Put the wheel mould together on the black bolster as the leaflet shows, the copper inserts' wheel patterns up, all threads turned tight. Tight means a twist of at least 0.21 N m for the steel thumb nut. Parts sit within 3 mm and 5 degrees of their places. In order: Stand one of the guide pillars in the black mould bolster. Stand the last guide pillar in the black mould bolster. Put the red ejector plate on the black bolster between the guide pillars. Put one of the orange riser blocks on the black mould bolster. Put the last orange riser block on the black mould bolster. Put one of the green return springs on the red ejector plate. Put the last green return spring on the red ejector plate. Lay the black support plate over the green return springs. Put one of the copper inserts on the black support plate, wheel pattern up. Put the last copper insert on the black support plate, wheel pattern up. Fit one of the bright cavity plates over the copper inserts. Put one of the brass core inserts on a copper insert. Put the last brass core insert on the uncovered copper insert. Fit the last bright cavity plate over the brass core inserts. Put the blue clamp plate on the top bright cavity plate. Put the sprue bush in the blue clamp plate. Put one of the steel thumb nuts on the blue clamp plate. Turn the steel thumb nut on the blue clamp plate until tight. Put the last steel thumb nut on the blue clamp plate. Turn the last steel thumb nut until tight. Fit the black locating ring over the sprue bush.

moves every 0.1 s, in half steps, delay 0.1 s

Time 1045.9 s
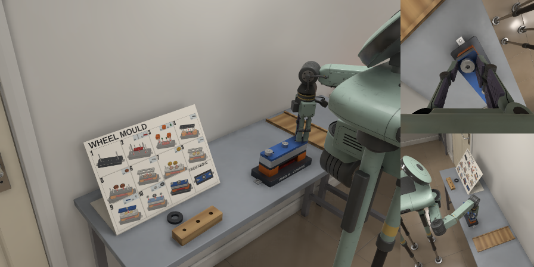C530 R594683566500600500511500401038e674621523

R498500499500378500500
R498500499500376500500
R498500499500374500500
R500500500500378500500
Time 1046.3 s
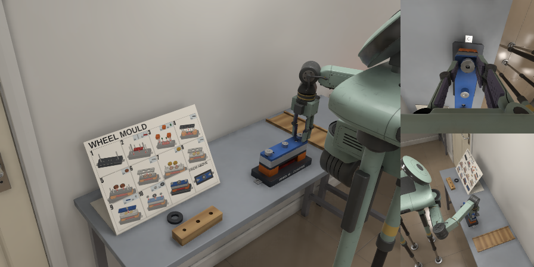C530 R594683565500600500583500444038e676633528

R500500500500374500500e501522509
R501500498500376500500e500512504
R501500498500376500500e501496498
R500502500500378500500e499504502
